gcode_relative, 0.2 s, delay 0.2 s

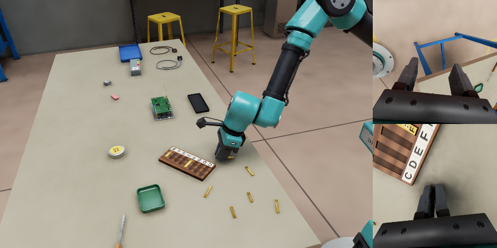R 709 -67 19, 32 1 -95, 3 -100 0, 8. L 518 428 154, 32 14 -94, 95 -11 30, 59. Camera 806 685 668, 1 -82 -57, -100 2 -5

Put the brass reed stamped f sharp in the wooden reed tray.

T1 G91 G1 X0.3 Y0.0 Z8.7 A0.0 B0.0 C0.0 S0.1
